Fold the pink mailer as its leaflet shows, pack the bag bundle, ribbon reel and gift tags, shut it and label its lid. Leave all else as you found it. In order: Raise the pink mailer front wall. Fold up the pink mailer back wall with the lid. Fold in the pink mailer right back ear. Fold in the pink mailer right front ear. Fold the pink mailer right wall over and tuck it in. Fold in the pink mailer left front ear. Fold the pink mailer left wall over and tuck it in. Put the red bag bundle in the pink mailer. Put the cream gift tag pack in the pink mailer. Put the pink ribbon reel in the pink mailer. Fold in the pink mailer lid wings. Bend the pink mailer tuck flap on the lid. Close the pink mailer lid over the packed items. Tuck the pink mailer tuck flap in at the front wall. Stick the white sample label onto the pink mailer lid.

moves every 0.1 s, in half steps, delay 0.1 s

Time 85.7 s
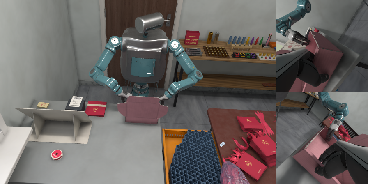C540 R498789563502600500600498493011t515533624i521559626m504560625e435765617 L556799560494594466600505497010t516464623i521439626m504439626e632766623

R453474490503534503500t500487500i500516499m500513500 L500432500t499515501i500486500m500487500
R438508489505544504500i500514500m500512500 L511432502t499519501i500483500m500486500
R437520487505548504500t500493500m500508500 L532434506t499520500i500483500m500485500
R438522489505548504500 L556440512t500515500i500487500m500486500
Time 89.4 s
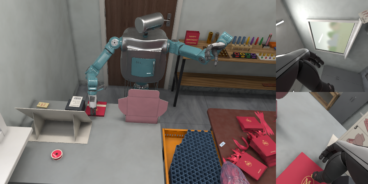C540 R439801551501599515496515401040t515519624i521575626m504575625e425774634 L617669528486554417577559525065t515493624i521413626m504413626e638713614

Re567534487
Re568528485
R500502500e549518490
R500502500e521508494
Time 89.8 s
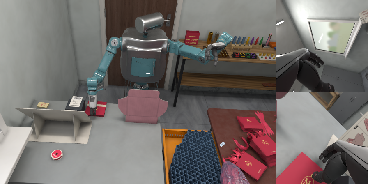C540 R439801551501599515496515401040t515519624i521575626m504575625e439782631 L617669528486554417577559525065t515493624i521413626m504413626e638713614

hold
hold
hold
hold
Re472490508
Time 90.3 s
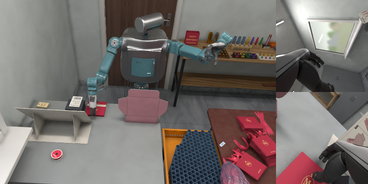C540 R439801551501599515496515401040t515519624i521575626m504575625e441783631 L617669528486554417576559525065t515493624i521413626m504413626e638713614

Re446480514
Re434472514
Re437468511
Re440462511
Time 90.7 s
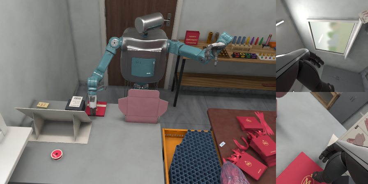C540 R439801551500599515496515401040t515519624i521575626m504575625e432779632 L617669528486554417577559525065t515493624i521413626m504413626e638713614

Re444458509
R500498500e448454508
R500502500e458460506
R499512502e476480506
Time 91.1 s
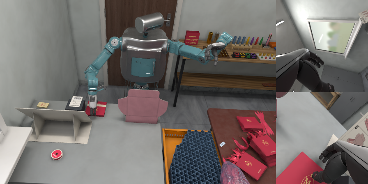C540 R439801551500599515496515401040t515519624i521575626m504575625e421770634 L617669528486554417577559525065t515493624i521413626m504413626e638713614

R500522503
R502532504
R502534507500498500500
R502524515500496500500
